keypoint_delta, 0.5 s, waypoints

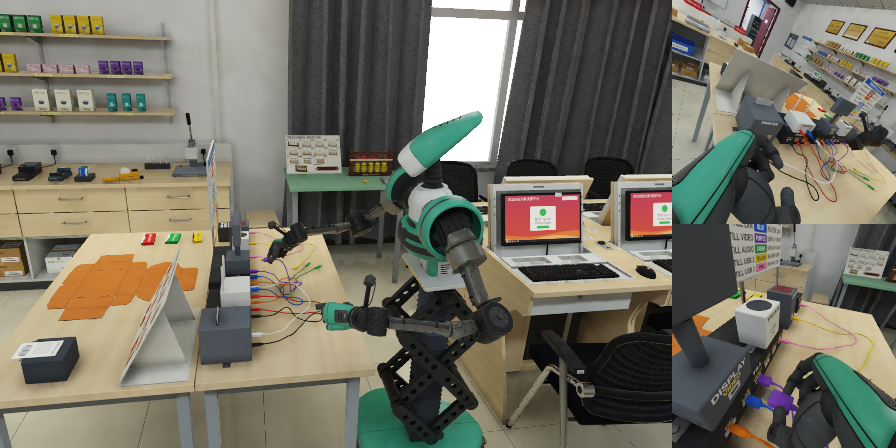R -248 829 1775, -50 86 -9, -18 0 98, 7, tips 20 31 107, 18 62 109, 6 45 62, -10 43 55, -22 42 51. L 21 718 1240, 0 40 92, 100 -1 1, 14, tips 17 -27 107, 17 -67 108, 7 -43 75, -10 -41 66, -22 -39 60. Base. Camera 934, 1 35 94, 100 -3 0

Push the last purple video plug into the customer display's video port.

R481513496497500509500500495t502528480i507472478m500499501r500500500l500500500 L500500500t500500500i500500500m500500500r500500500l500500500 B500500500
